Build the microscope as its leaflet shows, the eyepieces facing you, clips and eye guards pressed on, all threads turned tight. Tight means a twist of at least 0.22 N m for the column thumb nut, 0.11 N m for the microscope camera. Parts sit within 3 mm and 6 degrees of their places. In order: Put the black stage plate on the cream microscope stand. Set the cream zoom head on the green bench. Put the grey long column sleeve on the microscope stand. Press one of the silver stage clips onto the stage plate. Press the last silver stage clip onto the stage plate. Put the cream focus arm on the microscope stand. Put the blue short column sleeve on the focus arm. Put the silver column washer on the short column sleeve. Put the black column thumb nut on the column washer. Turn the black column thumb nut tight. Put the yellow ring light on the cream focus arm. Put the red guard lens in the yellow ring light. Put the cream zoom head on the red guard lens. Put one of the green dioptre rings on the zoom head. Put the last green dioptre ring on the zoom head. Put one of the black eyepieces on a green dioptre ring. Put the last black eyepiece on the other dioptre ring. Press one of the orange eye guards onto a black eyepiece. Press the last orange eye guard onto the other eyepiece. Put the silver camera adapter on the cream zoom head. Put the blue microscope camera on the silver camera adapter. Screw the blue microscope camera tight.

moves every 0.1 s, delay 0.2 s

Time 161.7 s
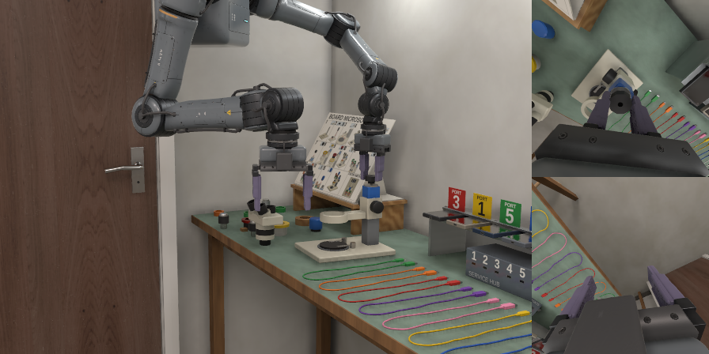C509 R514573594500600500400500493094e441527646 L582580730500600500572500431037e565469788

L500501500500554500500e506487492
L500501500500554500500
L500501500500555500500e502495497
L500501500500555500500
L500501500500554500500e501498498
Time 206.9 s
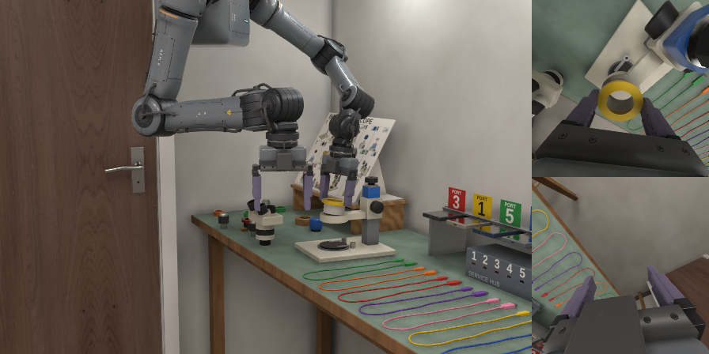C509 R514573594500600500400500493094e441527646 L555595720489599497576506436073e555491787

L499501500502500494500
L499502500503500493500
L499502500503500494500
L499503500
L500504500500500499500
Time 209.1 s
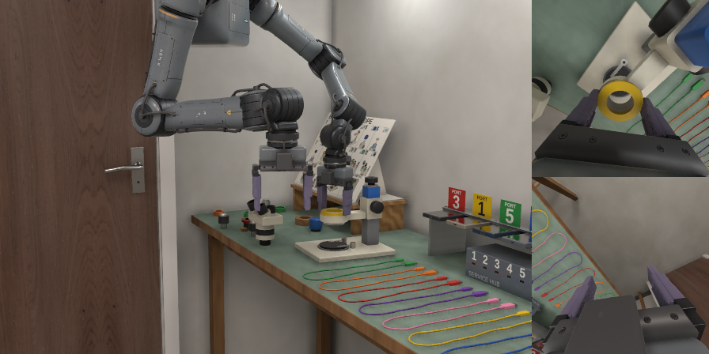C509 R514573594500600500400500493094e441527646 L554602719500600500577500436073e553495784

hold
L500499500
L500490500
L499478501e506489506
L491477513500498500500e502487517
L479484527500495500500
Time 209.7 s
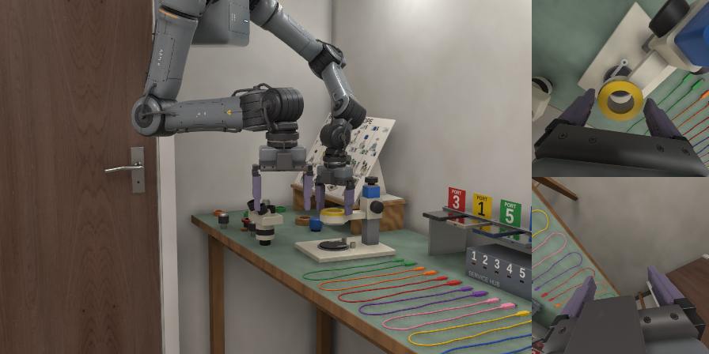C509 R514573594500600500400500493094e441527646 L554601719500600500577500436086e554494784

L469494537500491500500
L466501540500488500500
L466506541500486500500
L466509541500485500500
L466510541500485501500
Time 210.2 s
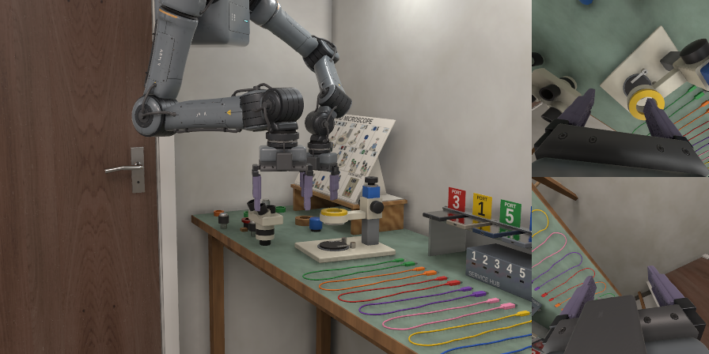C509 R514573594500600500400500493094e441527646 L542594734501600500584500446086e548490801

L467511541500486501500
L468511541500486500500e473487531
L467511541500485500500e473485528
L467510540500485500500e472485526
L466511540500485500500e474486522
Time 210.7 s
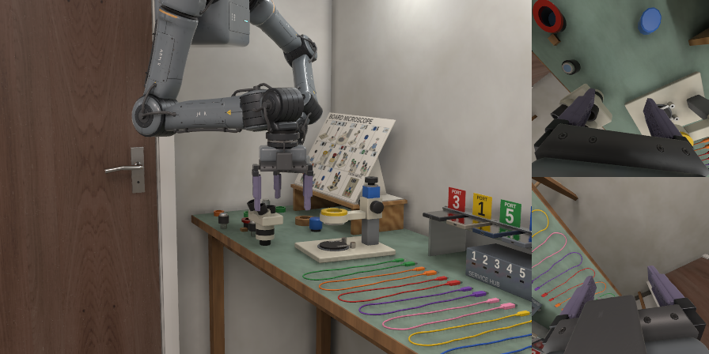C509 R514573594500600500400500493094e441527646 L524600757500600501596500472086e532485820

L467512540499485499500
L468512540499485499500
L467514540500486500500
L469517538500487500500
L473519532500490500500
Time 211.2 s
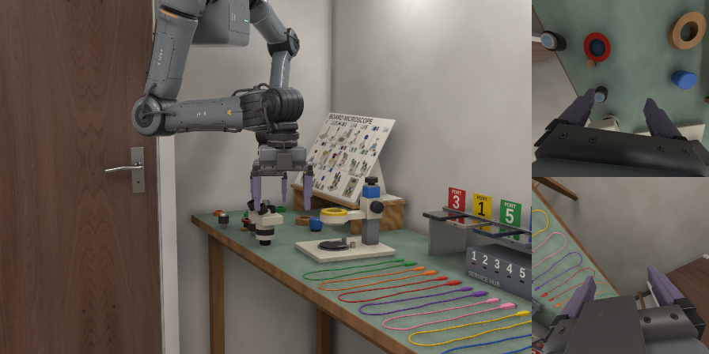C509 R514573594500600500400500493094e441527646 L505606780500600500600500501086e518478832

L478521526500493500500
L487522516
L495521506
L499514500
hold
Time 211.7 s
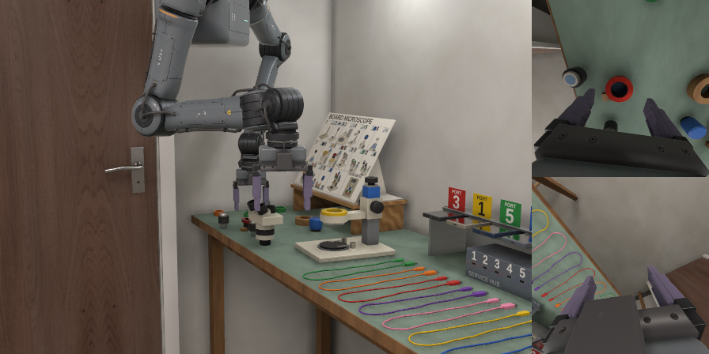C509 R514573594500600500400500493094e441527646 L492617796500600500599500517086e513482832

hold
L500506501500500500489e504505496
L500512501
L500512500
L499510500
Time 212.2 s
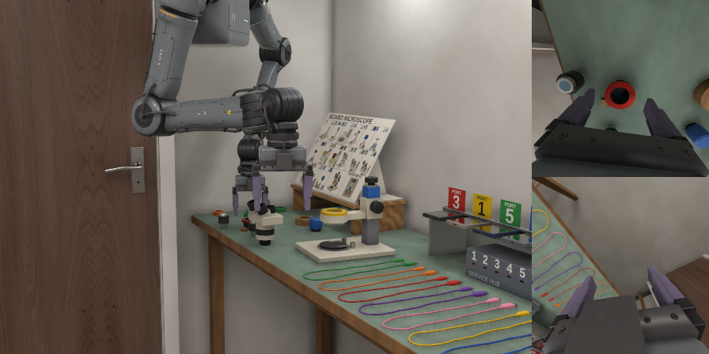C509 R514573595500600500400500493094e441527646 L491621796500600500599500517086e513485830

L500506500
hold
hold
hold
hold
L500500500500500500460
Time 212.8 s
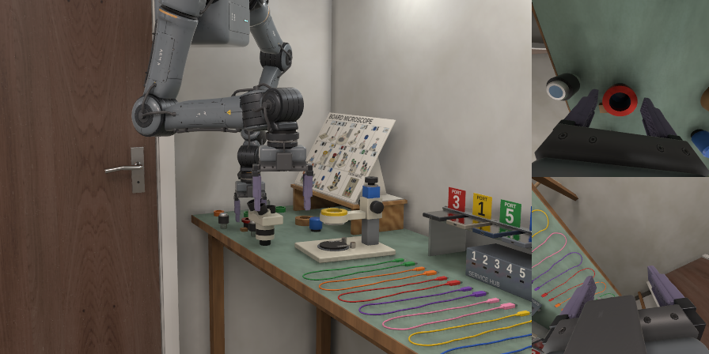C509 R514573594500600500400500493094e441527646 L491626796500600500599500517075e514489828

L500500501500500500460
L500500500500500500460
L500500500500500500460
L500500500500500500460
L500500500500500500490
L501493500500500500490
L502481499500500500490
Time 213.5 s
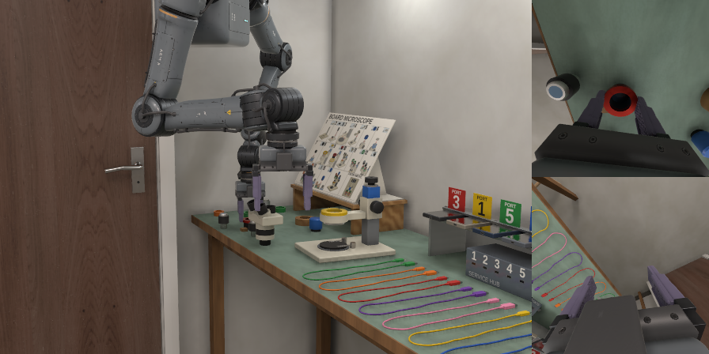C509 R514573594500600500400500493094e441527646 L491626796500600500599500517053e514489828

L512472497
L526470492
L539473487
L546478484500501500500
L548482483500502500500
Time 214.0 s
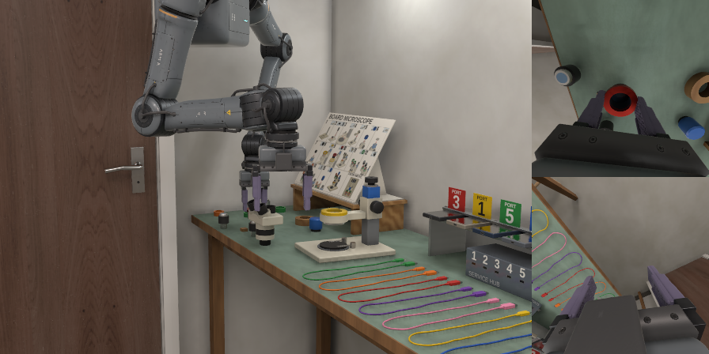C509 R514573594500600500400500493094e441527646 L497615794500600500599500517053e514480833

L549484481e516494496
L548484479500501500500e519497493
L546484475
L542484470500501500500
L539483466500502500500
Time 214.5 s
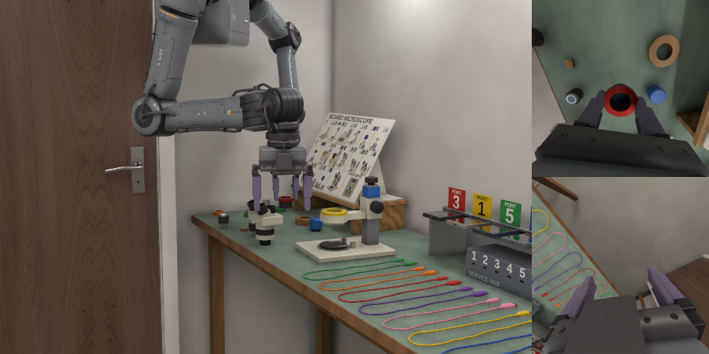C509 R514573594500600500400500493094e441527646 L523604784500600500599500515053e521474832

L535483461
L530483458500501501500
L525484454500501501500
L520484452500501500500e531512468
L515484450500501500500
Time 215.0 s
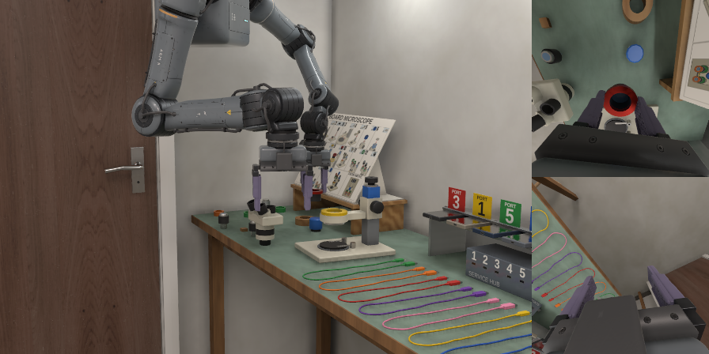C509 R514573594500600500400500493094e441527646 L544595764500600500599500512053e534478823

L510485449500502500500
L507487448
L507490447500501500500
L507497453
L505506462
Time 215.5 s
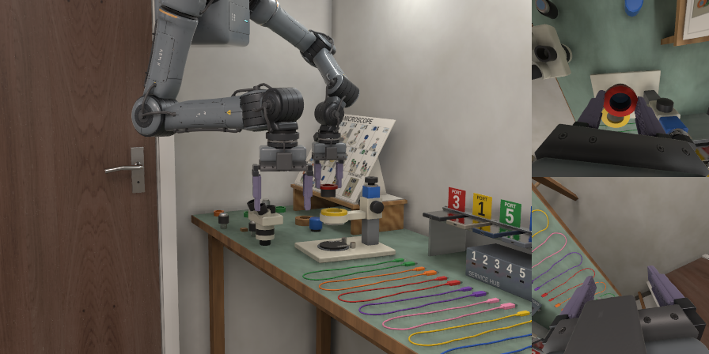C509 R514573594500600500400500493094e441527646 L552587737500600500599500510053e549486804

L502513476
L501516490
L500514499e500503495
Le501500498
hold
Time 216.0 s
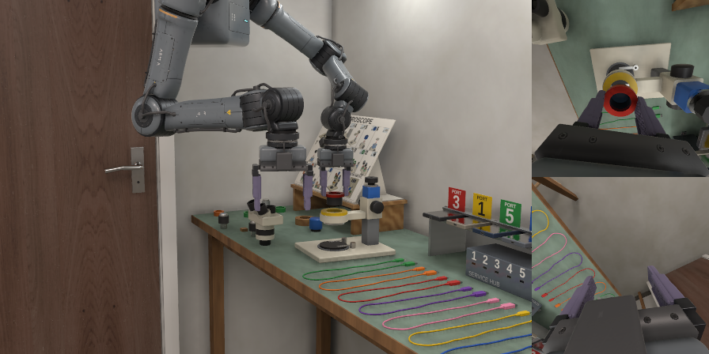C509 R514573594500600500400500493094e441527646 L554590719500600500600500510053e554492787

hold
hold
L500501500500500502500
L500502500498500506500
L501503500497500508500
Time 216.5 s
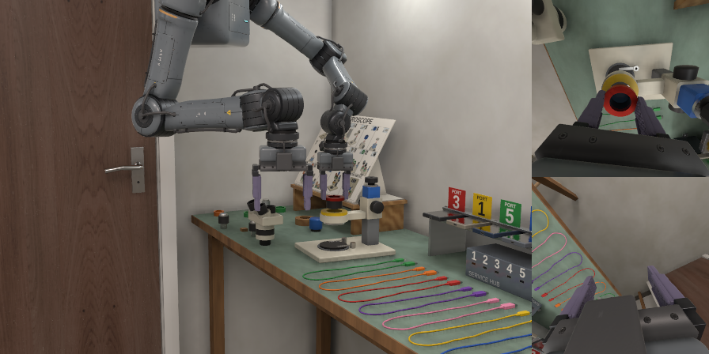C509 R514573594500600500400500493094e441527646 L554592719499600500600501510053e554492787

L502504501497500508500
L501504500498500507500
L501503500
L501502500500500500500
L500501501501500495500
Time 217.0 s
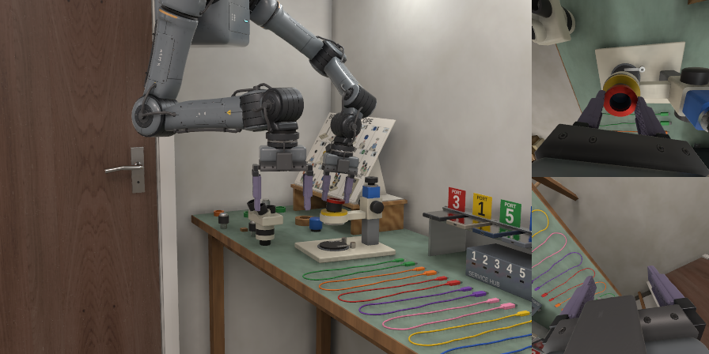C509 R514573594500600500400500493094e441527646 L554594719486599496599514509053e554492787

L499501500502500492500
L498502500503500491500
L499502499503500492500
L499503499502500496500
L500504500
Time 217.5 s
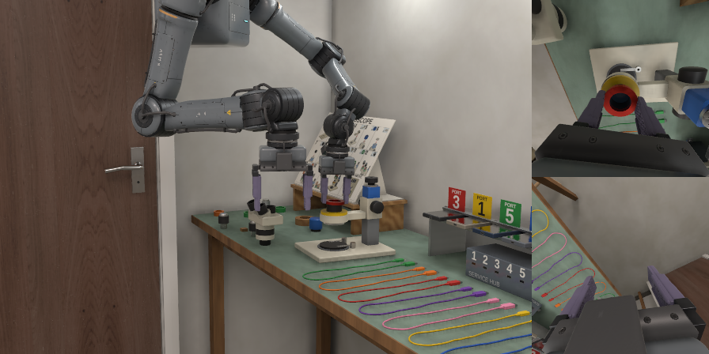C509 R514573594500600500400500493094e441527646 L554595719498600499600502509053e553493787

L500505501
L499505500
L500500500
hold
L500500500
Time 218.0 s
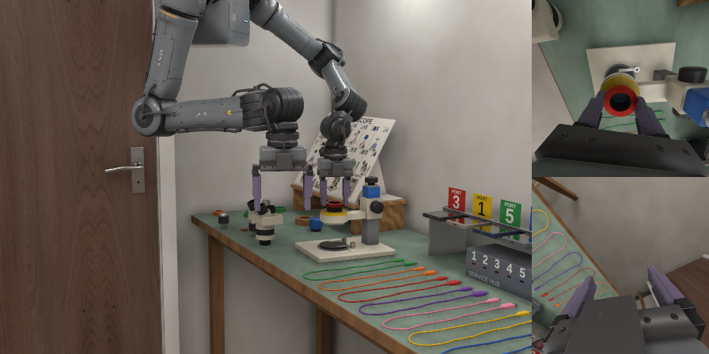C509 R514573594500600500400500493094e441527646 L554596719500600501600500510053e553494786

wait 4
L499502500
L500504500
L500506500
L500500500
hold
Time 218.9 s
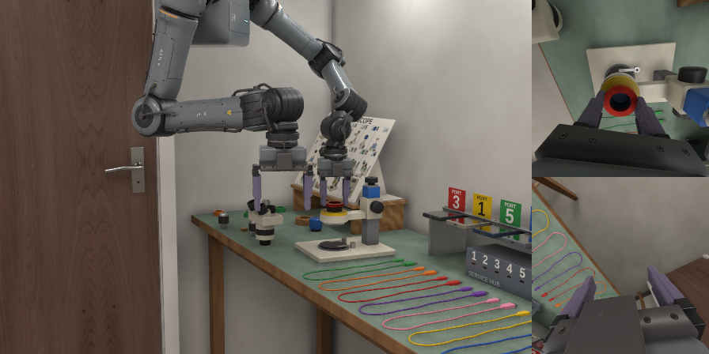C509 R514573594500600500400500493094e441527646 L554596719500600501600500509053e553494786

hold
hold
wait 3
L500501500
L500503501
L500505501
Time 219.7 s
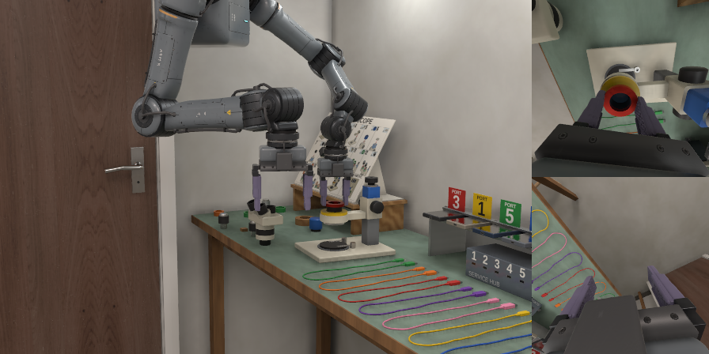C509 R514573594500600500400500493094e441527646 L554596719500600500600500509053e553494786

L500505501
L500504500
L500504500
L500504500
L500504500
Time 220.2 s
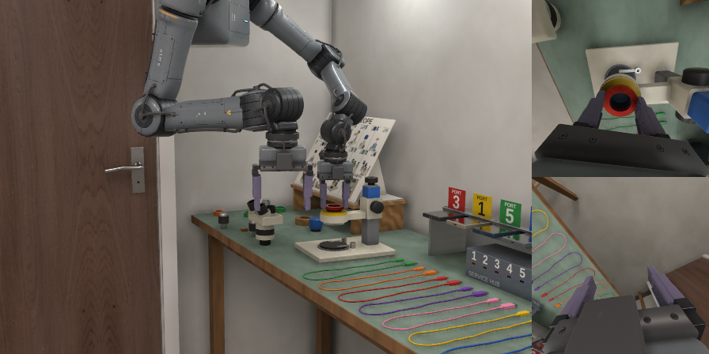C509 R514573594500600500400500493094e441527646 L554599719499600500600500509053e553495786

hold
L501501500
hold
hold
L500500501500500500533
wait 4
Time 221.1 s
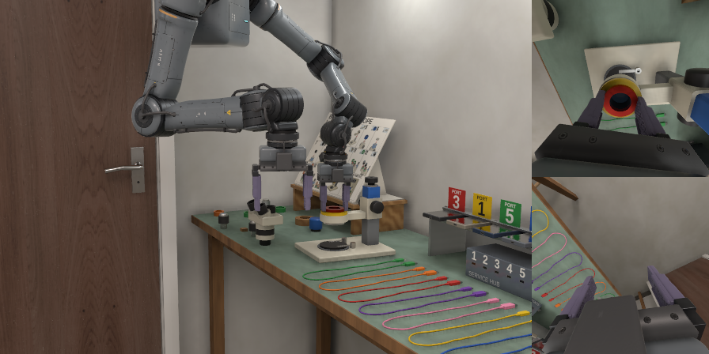C509 R514573594500600500400500493094e441527646 L554600719500600500600500509053e552496785

L500500500
hold
hold
L500499500
L500490500
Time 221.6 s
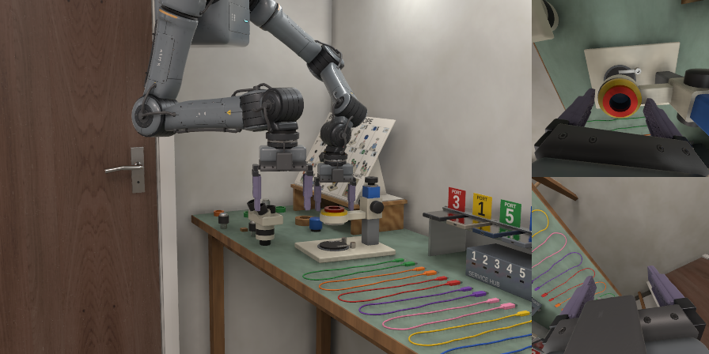C509 R514573594500600500400500493094e441527646 L554600719500600500600500509086e552496785

L499479501
L490475505500498500500
L478475510500496500500
L466481516500494500500
L460488520500492500500e490498521
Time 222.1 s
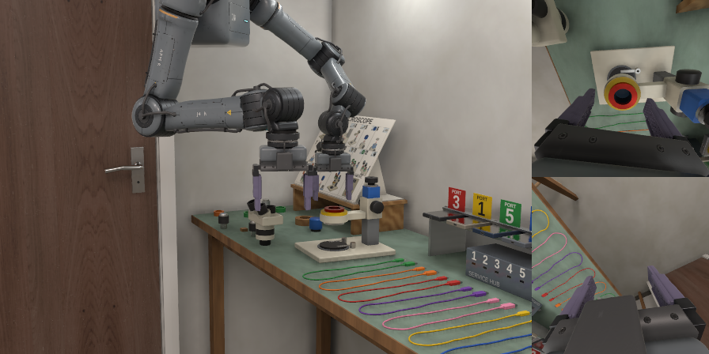C509 R514573594500600500400500493094e441527646 L551591721500600500599500512086e553493788

L457493521500491500500
L457495521500491500500
L456497521500491501500
L456499521500491500500
L457502521500491500500
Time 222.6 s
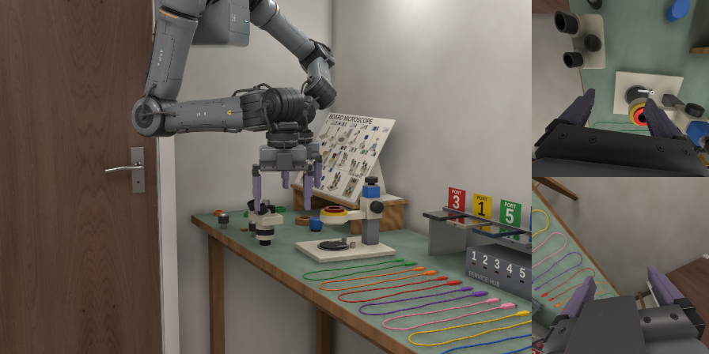C509 R514573594500600500400500493094e441528646 L528586732500600500596500527086e546493800

L459504520500491500500
L466509517500494500500e482499517
L474515513500496500500
L486518507
L495517503
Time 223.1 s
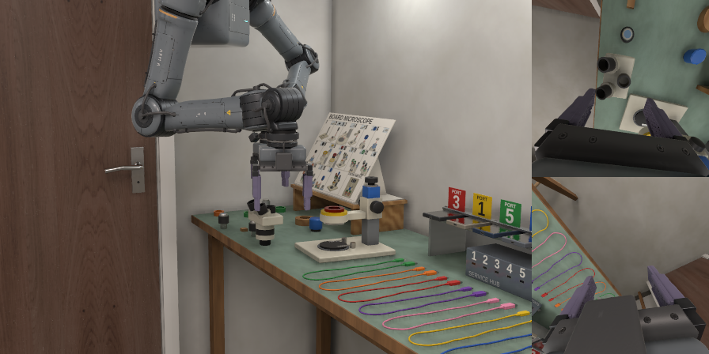C509 R514573594500600500400500493094e441527646 L507588743500600500591500541086e535494811

L500511500
hold
hold
hold
L500513500
L500527501
